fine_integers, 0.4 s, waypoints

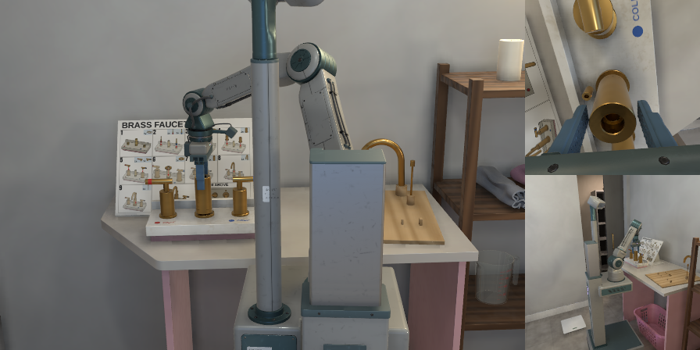R 436 371 148, 0 0 -100, -100 -2 0, 55. Base. Camera -1300 51 706, 95 8 -29, 8 -100 -2
43624,37066,14777,-22383,21997,46,5463,0,0,0

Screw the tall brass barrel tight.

43638,36997,14647,-24472,19658,51,5967,1,-3,5
